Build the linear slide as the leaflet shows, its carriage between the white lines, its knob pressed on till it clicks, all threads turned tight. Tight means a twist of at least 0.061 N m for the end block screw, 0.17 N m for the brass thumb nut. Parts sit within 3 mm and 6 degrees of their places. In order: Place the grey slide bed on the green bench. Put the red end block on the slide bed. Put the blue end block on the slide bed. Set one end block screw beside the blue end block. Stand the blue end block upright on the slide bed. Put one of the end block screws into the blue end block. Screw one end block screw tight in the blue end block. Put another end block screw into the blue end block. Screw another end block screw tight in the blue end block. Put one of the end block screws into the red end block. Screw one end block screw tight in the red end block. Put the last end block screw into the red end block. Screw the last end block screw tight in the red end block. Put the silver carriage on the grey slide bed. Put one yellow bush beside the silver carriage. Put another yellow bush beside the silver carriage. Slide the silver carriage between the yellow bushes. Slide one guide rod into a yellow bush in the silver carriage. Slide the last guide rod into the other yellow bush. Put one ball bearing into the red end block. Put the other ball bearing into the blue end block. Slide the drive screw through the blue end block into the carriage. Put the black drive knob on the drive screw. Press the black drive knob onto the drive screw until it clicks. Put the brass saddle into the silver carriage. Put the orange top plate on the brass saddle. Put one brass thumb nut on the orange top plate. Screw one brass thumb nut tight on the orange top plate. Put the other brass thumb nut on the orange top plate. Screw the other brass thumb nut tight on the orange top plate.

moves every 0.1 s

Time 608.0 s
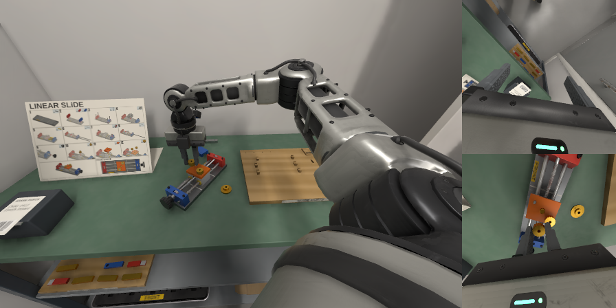C536 R467584353500600500600500499024e538519342 L389538253500600500427500431110e399491182 E457536

R500501515
R500502516500499500500
R500503515
R500504513
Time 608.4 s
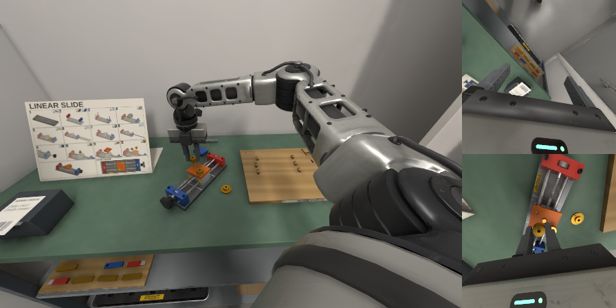C536 R467585360500600500600500500024e536520342 L389538253500600500427500431110e399491182 E457536

R500506511
R500508509
R500509506
R500509503
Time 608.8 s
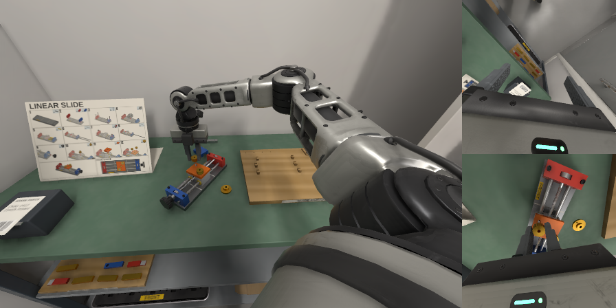C536 R467588364500600500600500500024e535522342 L389538253500600500427500431110e399491182 E457536

R500508501
R500505500
hold
hold
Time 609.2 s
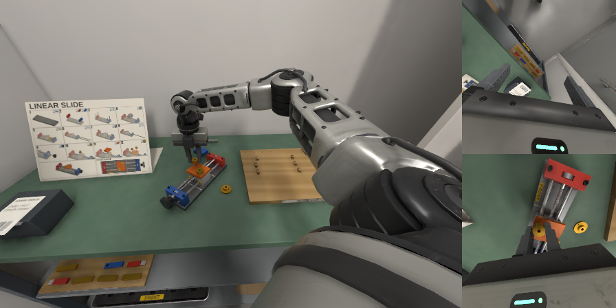C536 R467590364500600500600500500024e535523343 L389538253500600500427500431110e399491182 E457536

hold
R500500500
R500502500
R500504500
R500505500
R500504500
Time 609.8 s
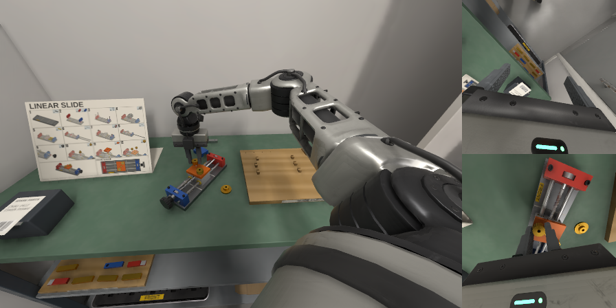C536 R467592364500600500600500500024e535524343 L389538253500600500427500431110e399491182 E457536

hold
hold
R500501500500520500500
R500501500500541500500e499495499
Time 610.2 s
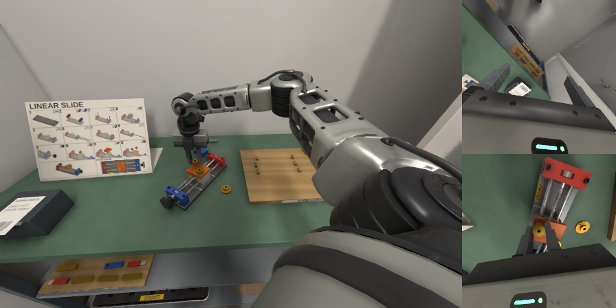C536 R467592364500600500599500489023e535524343 L389538253500600500427500431110e399491182 E457536

R500501500500548500500
R500501500500549500500
R500501500500549500500
R500501500500549500500
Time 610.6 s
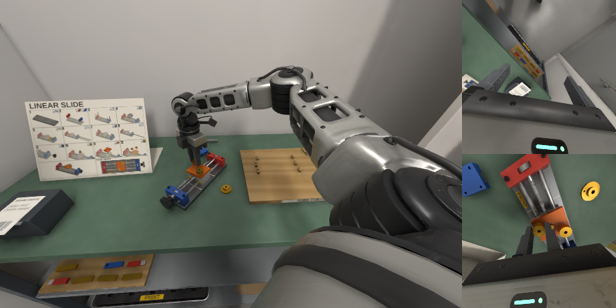C536 R467592364500600500566500425023e534522342 L389538253500600500427500431110e399491182 E457536

R500501500500549500500
R500501500500545500500
R500501500500528501500e499497500
R500501500500510501500
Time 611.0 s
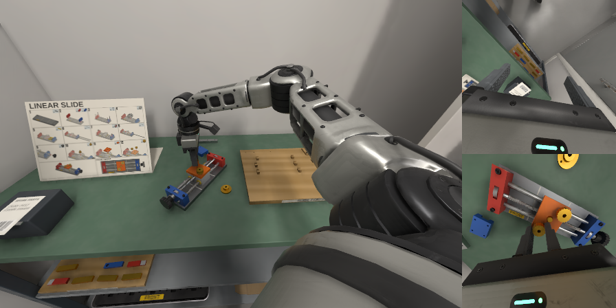C536 R467592364500600500511500401023e534521342 L389538253500600500427500431110e399491182 E457536

hold
hold
R500501500500500500510
R500501500500500500509
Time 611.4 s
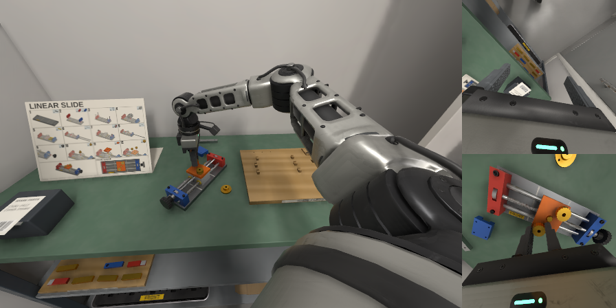C536 R467592364499600500509500400034e534521342 L389538253500600500427500431110e399491182 E457536

R500501500
hold
R500500500500487500500
R500500500500464500500
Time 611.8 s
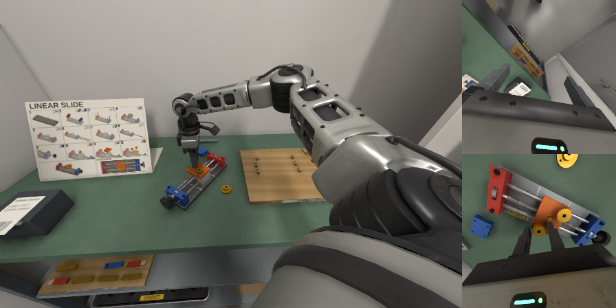C536 R467592364499600500517500401032e534521342 L389538253500600500427500431110e399491182 E457536

R500500500500449500500
R500500501500444500500
R500500501500443500500
R500500500500443500500e499500500
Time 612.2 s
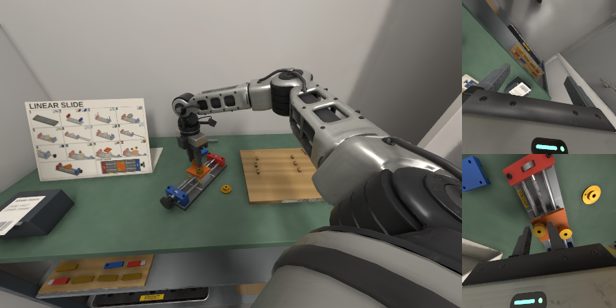C536 R467592364500600500583500444032e535523343 L389538253500600500427500431110e399491182 E457536

R500500500501443500500
R500500500501443500500
R500500500500443500500
R500500500500443500500
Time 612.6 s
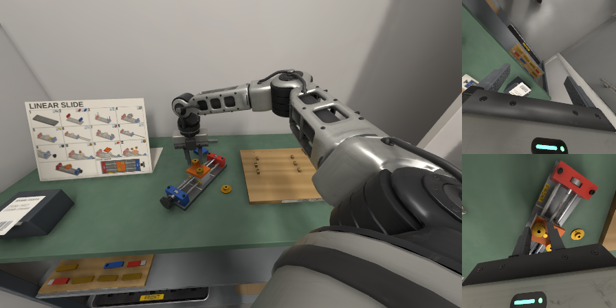C536 R467592364500600500596500527032e535524343 L389538253500600500427500431110e399491182 E457536

R500501500500444500500
R500500500500444500500
R500500500500443500500e500500500
R500500500500443500500
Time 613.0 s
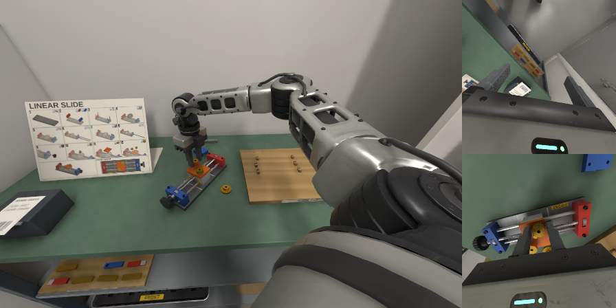C536 R467592364500600500543500590032e535525343 L389538253500600500427500431110e399491182 E457536

R500500500500443500500
R500500500500443500500
R500501500500443500500
R500500500500443500500
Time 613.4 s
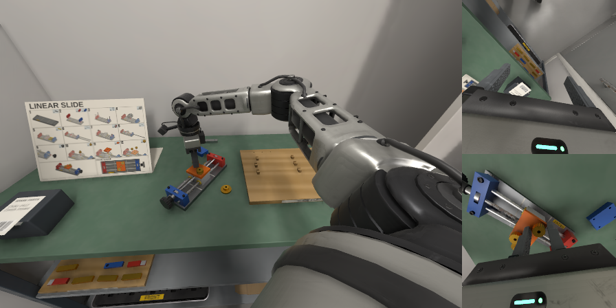C536 R467592364500600500459500591032e535527343 L389538253500600500427500431110e399491182 E457536

R500500500499444500500e499501500
R500500500499444500500
R500500500500456500468
R500500500500478500500
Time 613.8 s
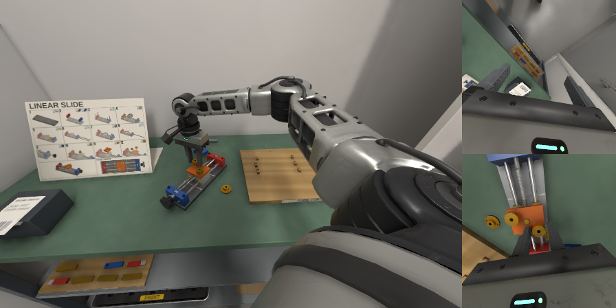C536 R467592364500600500407500536032e535527343 L389538253500600500427500431110e399491182 E457536

hold
hold
R500500500500513500500
R500500500500536500500
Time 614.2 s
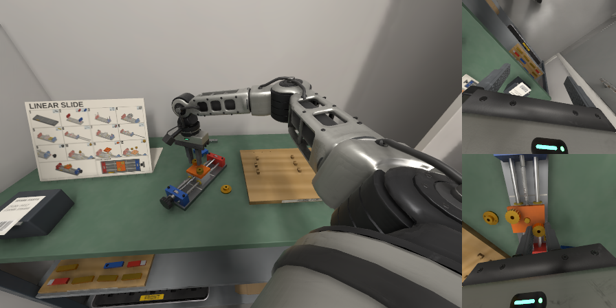C536 R467592364500600500408501538023e535527343 L389538253500600500427500431110e399491182 E457536

R500500500500552500500e498496500
R500500500500556500500
R500500500500557500500
R500500500500557500500
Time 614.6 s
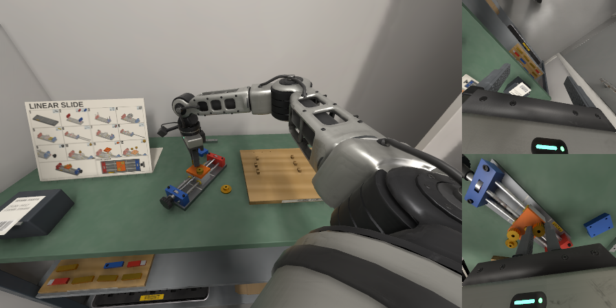C536 R467592364500600499465500594023e535526343 L389538253500600500427500431110e399491182 E457536

R500500500500557499500
R500501500500557499500e499495499
R500501500500557499500
R500501500500557499500
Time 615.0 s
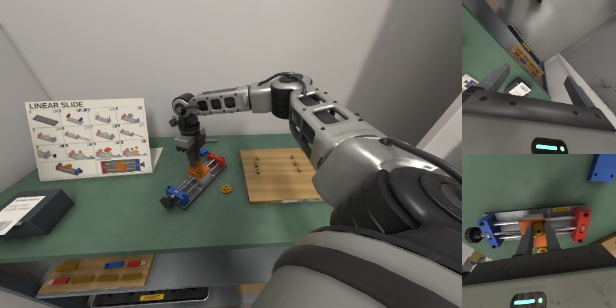C536 R467592364500600500548500588023e535525343 L389538253500600500427500431110e399491182 E457536

R500501500500557500500
R500501500500556500500
R500501501500556499500
R500501501500557499500e497494499
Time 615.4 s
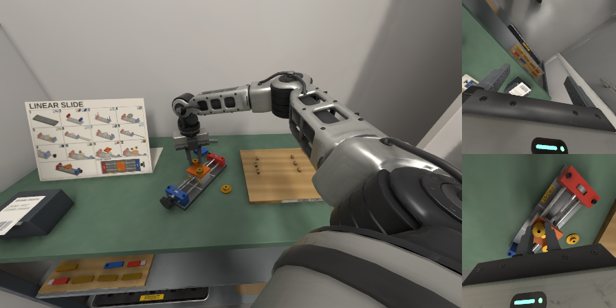C536 R467592364500600499598500522023e535525343 L389538253500600500427500431110e399491182 E457536

R500501501500557499500
R500501500500557499500
R500501500500557499500
R500501500500557499500
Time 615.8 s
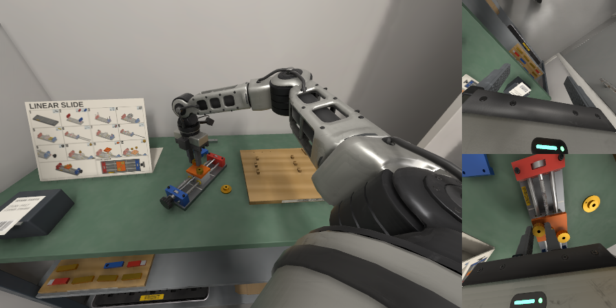C536 R467592364500600500580500440023e534523342 L389538253500600500427500431110e399491182 E457536

R501501500500557499500
R501501500500557499500
R501501500500544499500e498495499
R500501500500521499500
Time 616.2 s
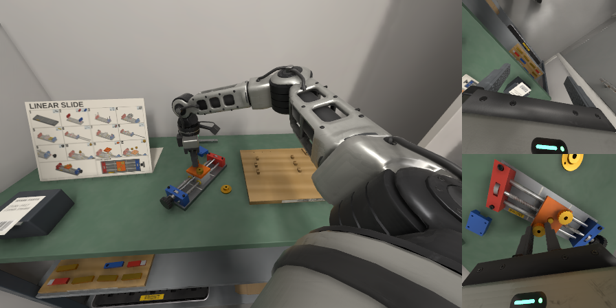C536 R467593364500600500514500401023e534521342 L389538253500600500427500431110e399491182 E457536

hold
hold
R500501500500500500510
R500501500500500500509
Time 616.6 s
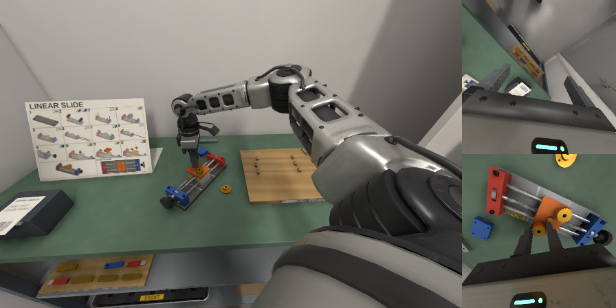C536 R467593364500600500509500400033e534521342 L389538253500600500427500431110e399491182 E457536

R500500500499496500500
R500499500499476500500
R500499500500455500500
R500500500500445501500
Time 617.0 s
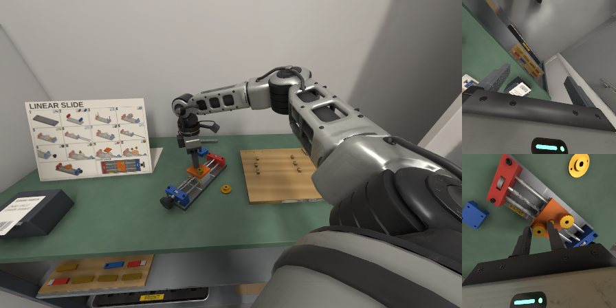C536 R467593364501600500543499410032e534522342 L389538253500600500427500431110e399491182 E457536

R500500500500443501500
R500500500500443500500
R500500500500443500500e500501500
R500500500500443500500
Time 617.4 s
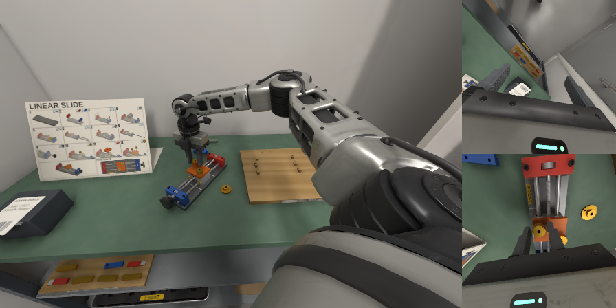C536 R467593364500600499596499474032e534524343 L389538253500600500427500431110e399491182 E457536

R500500500500443500500
R500500500500444501500
R500500500500444501500
R500500500500443500500e500500500
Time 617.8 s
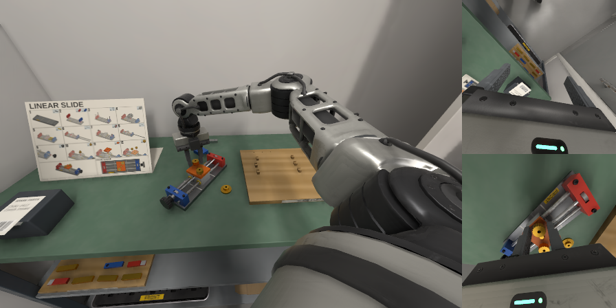C536 R467593364500600500583500555032e535525343 L389538253500600500427500431110e399491182 E457536

R500500500500443500500
R499500500500443500500
R500500500500443500500
R500500500500443501500
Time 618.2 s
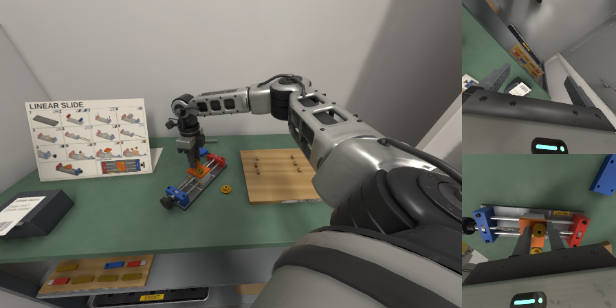C536 R467593364501600500512500599032e535526343 L389539253500600500427500431110e399491182 E457536

R500500500499444501500
R500500500500444500500
R500500500500443500500e499500500
R500500500500443500500
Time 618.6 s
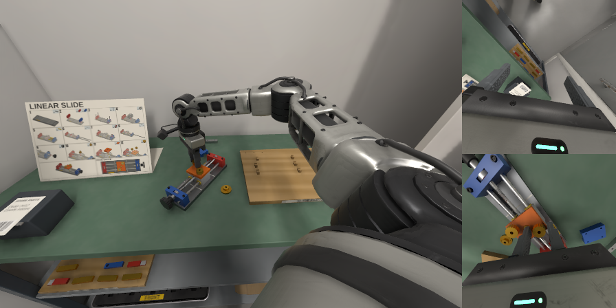C536 R467593364500600500433500574032e535527343 L389539253500600500427500431110e399491182 E457536

R500500500500447500468
R500501500500467500500
R500500500500488500500
hold
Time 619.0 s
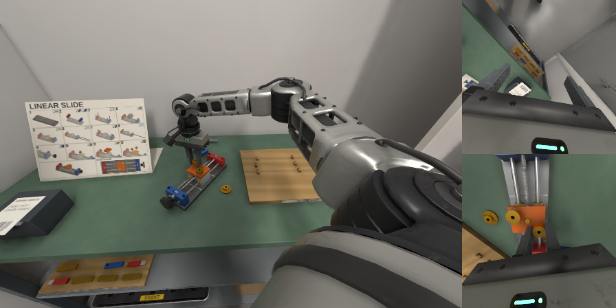C536 R467593364500600500405500532023e535528343 L389538253500600500427500431110e399491182 E457536

R500500500500504500500
R500500500500524500500
R500500500500546500500e498497500
R500500500500555500500
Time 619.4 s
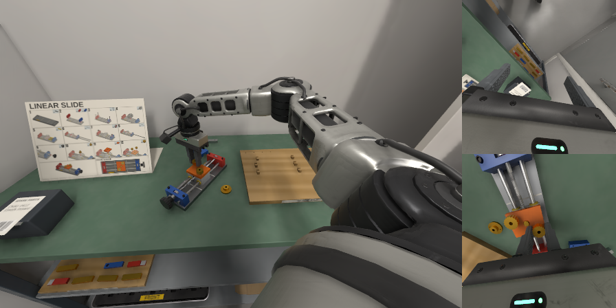C536 R467593364500600500422500563023e535527343 L389538253500600500427500431110e399491182 E457536

R500500500500556500500
R500500500500557500500
R500500500500557500500e498496500
R500500500500557500500
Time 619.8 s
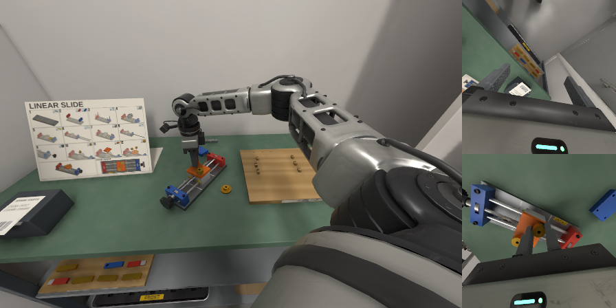C536 R467593364500600500496500600023e535526343 L389538253500600500427500432110e399491182 E457536

R500500500500557500500
R500500500500557499500
R500500500500557499500
R500500499500557500500e500494499
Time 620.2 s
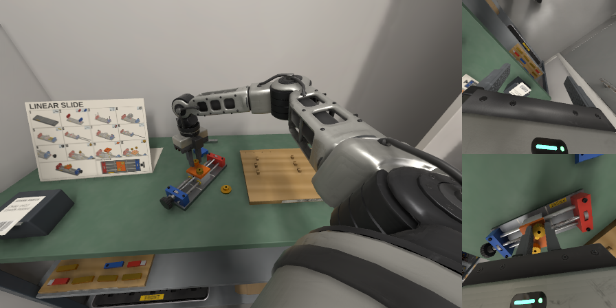C536 R467593364500600500565500576023e535526343 L389538253500600500427500431110e399491182 E457536

R500501499500557500500
R500501499500556500500
R500501500500556500500
R500501500500557499500
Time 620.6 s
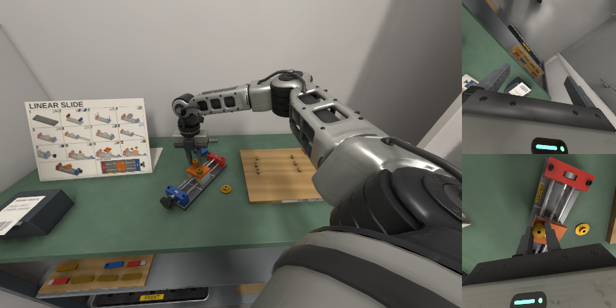C536 R467593364500600500599500490023e535524343 L389538253500600500427500431110e399491182 E457536

R500501500500557499500
R500501500500557500500e499494499
R500501500500557500500
R500501500500557500500
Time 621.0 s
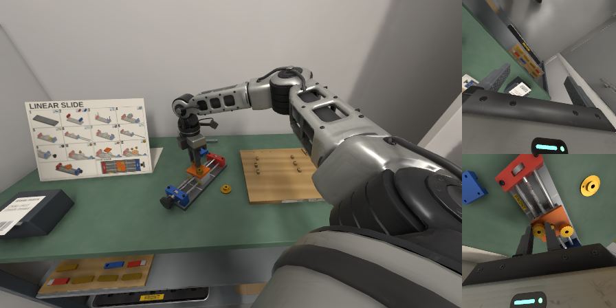C536 R467593364500600500557500418023e534522342 L389538253500600500427500431110e399491182 E457536

R500501500500553500500
R500501500499533500500
R499501500500512500500
hold
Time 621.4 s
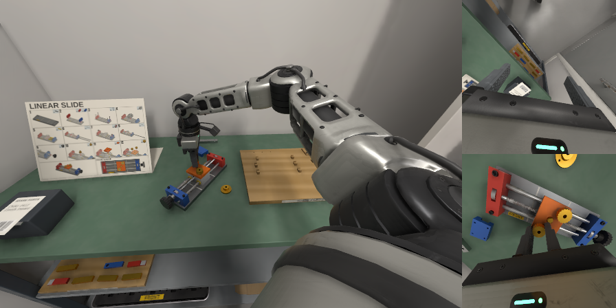C536 R467593364500600500509500400023e534521342 L389538253500600500427500431110e399491182 E457536

hold
R500501500500499500510
R500501500500499500509
hold
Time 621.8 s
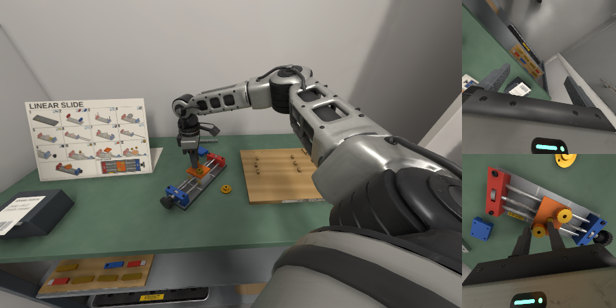C536 R467593364500600500509500400032e534521342 L389538253500600500427500431110e399491182 E457536

hold
R499499501500496500500
R499499501500476500500
R500500500500455500500
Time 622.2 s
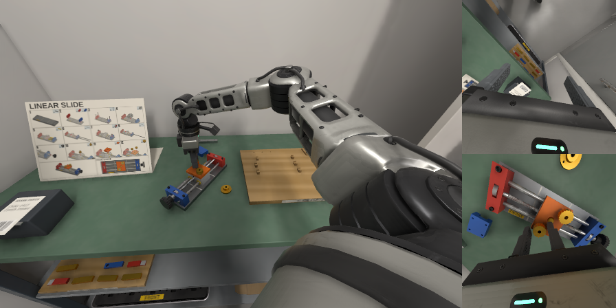C536 R467593364500600500525500403032e534522342 L389538253500600500427500431110e399491182 E457536

R501500500500445500500
R500500500500443500500
R500500500500443500500e500500500
R500500500500444500500
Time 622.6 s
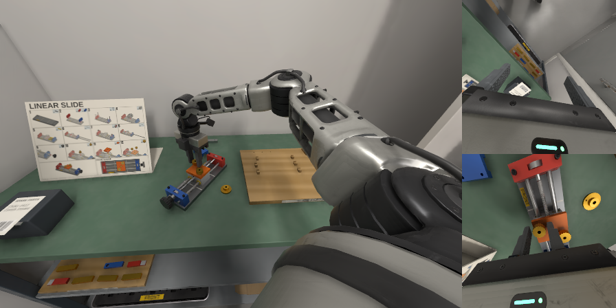C536 R467593364500600500589500454032e534523343 L389538253500600500427500431110e399491182 E457536

R500500500500444500500
R500500500500443500500
R500500500500443500500
R500500500500443500500
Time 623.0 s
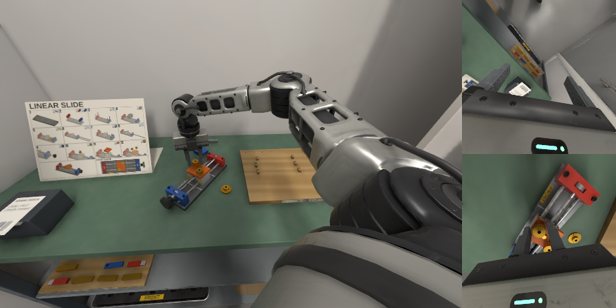C536 R467593364500600500593500537032e535525343 L389538253500600500427500431110e399491182 E457536

R500500500499443500500
R500500500499443500500e500501500
R500501500500443501500
R500500500500444501500
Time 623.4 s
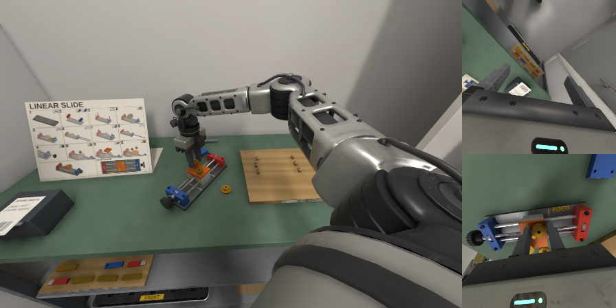C536 R467593364500600500532500595032e535526343 L389538253500600500427500431110e399491182 E457536

R501500500500444500500
R500500500500443500500
R500500500500443500500e499500500
R500500500500443500500
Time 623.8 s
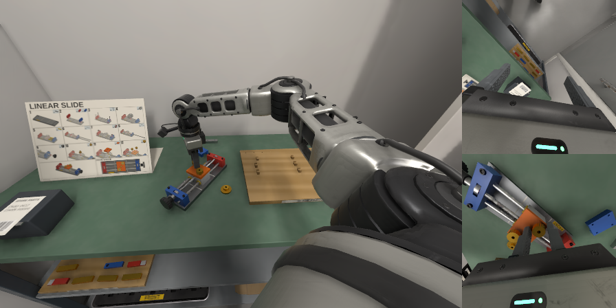C536 R467593364500600500450500587032e535527343 L389538253500600500427500431110e399491182 E457536

R499500500500443500500
R500500500500447500468
R500500500499467500500
hold
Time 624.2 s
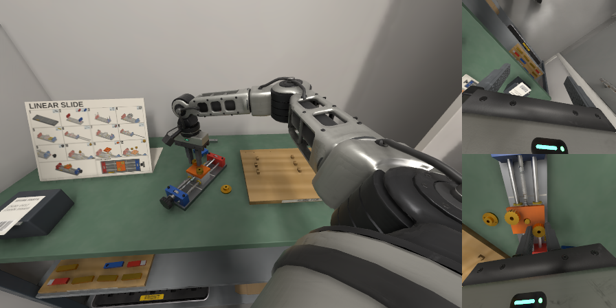C536 R467593364500600500406500533023e535528343 L389538253500600500427500431110e399491182 E457536

R500500500500499500500
R500500500500504500500
R500500500500524500500
R500500500500545500500e499497500
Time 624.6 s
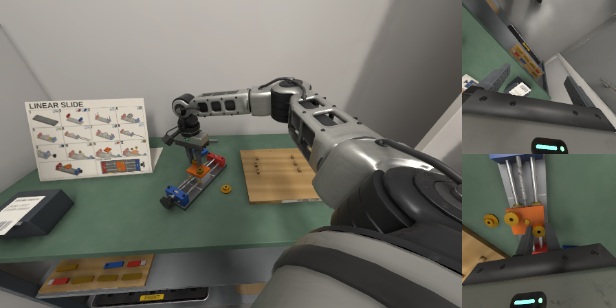C536 R467593364500600500411500546023e535528343 L389538253500600500427500431110e399491182 E457536

R500500500500555500500
R500500500500557500500
R500500500500557500500
R500500500500556499500e499495499
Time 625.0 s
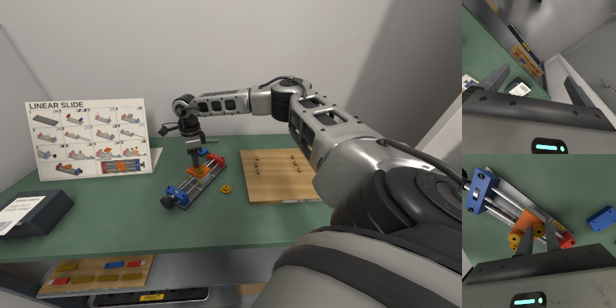C536 R467593364500600500475500597023e535527343 L389538253500600500427500431110e399491182 E457536

R500500500500556499500
R500500500500557500500
R500500500500557500500
R500500500500557499500
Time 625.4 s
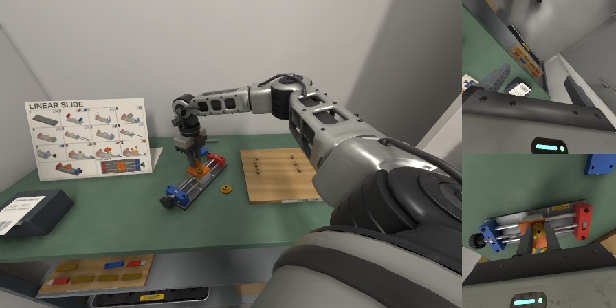C536 R467593364500600500557500582023e535526343 L389538253500600500427500431110e399491182 E457536

R500500500500557500500e497495500
R500500500500557500500
R500500500500557500500
R500500500500557499500
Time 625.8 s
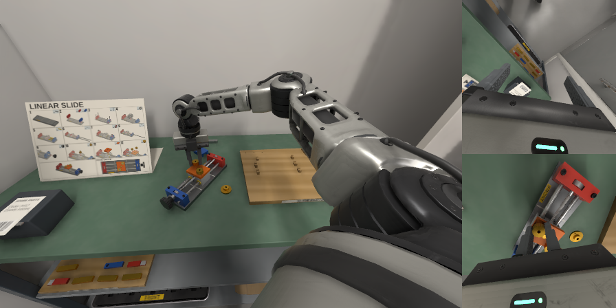C536 R467593364500600500599500511023e535524343 L389538253500600500427500431110e399491182 E457536

R500500500500557499500
R500500500500557500500
R500500500500557500500e498494499
R500500500500557499500
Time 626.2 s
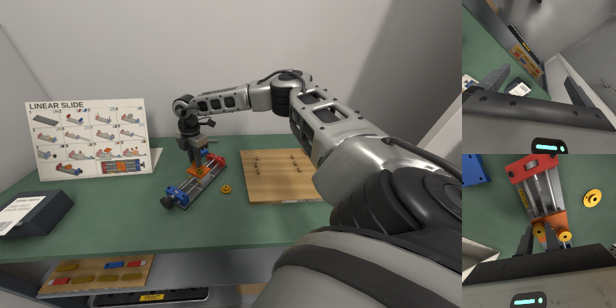C536 R467593364500600500573500432023e534523342 L389538253500600500427500431110e399491182 E457536

R500500500500557499500
R500500500500553500500
R500500500500533500500
hold
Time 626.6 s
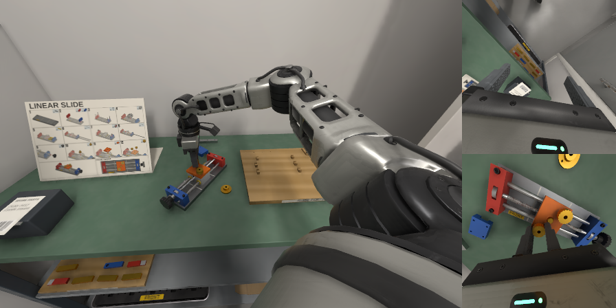C536 R467593364500600500511500401023e534521342 L389538253500600500427500431110e399491182 E457536

hold
hold
R500500500499500500510
R500500500499500500509
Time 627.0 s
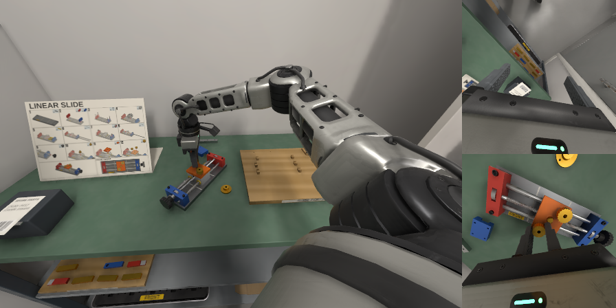C536 R467593364500600500510500400034e534521342 L389538253500600500427500431110e399491182 E457536

R500500499500500500500
hold
R500500500500487500500
R500500501500464500500
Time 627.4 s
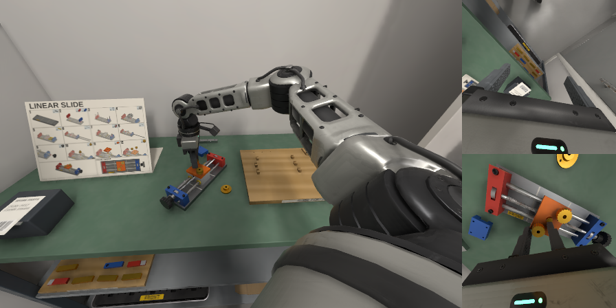C536 R467593364500600500517500401032e534522342 L389538253500600500427500431110e399491182 E457536

R500501501500449500500
R500501500500444500500
R500500500500443500500e501501500
R500500500500443500500
